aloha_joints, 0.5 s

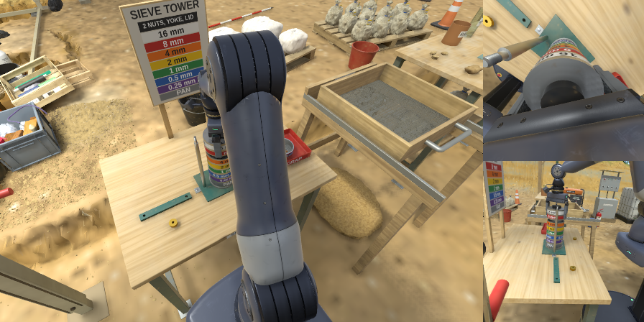R joints 16 40 77 0 64 -74, 536 -136 209, -1 0 -100, 85 -53 -1, 102. Torso joints 516. Base. Camera 8 111 779, 55 -35 -76, -54 -84 0
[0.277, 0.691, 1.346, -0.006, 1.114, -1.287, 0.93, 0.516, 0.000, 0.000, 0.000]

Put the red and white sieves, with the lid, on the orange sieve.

[0.279, 0.702, 1.361, -0.006, 1.086, -1.289, 0.84, 0.517, 0.000, 0.000, 0.000]
